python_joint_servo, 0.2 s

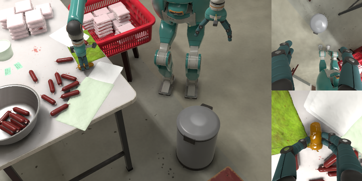R joints 128 76 -98 65 107 -83 -14, 635 -403 772, 0 0 -100, 88 48 0, 28, tips 0 -24 145, 12 19 146, -12 21 147. L joints 153 76 -94 96 -63 99 -38, 519 219 945, 0 0 -100, 0 -100 0, 126, tips 0 75 145, 12 -74 147, -12 -74 147. Torso joints 264. Camera 1682 236 1848, -63 -23 -74, -25 96 -8
right.servo_j([2.229, 1.330, -1.711, 1.142, 1.875, -1.452, -0.241])
right.gripper.move(0.028)
right.move_thumb(0.000, -0.024, 0.145)
right.move_index(0.012, 0.019, 0.146)
right.move_middle(-0.012, 0.021, 0.147)
left.servo_j([2.666, 1.331, -1.632, 1.676, -1.099, 1.719, -0.670])
left.gripper.move(0.126)
left.move_thumb(0.000, 0.075, 0.145)
left.move_index(0.012, -0.074, 0.147)
left.move_middle(-0.012, -0.074, 0.147)
torso.move(0.264)

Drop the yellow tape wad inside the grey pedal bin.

right.servo_j([2.264, 1.335, -1.693, 1.129, 1.871, -1.505, -0.245])
right.gripper.move(0.013)
right.move_thumb(0.000, -0.011, 0.141)
right.move_index(0.012, 0.011, 0.143)
right.move_middle(-0.012, 0.011, 0.143)
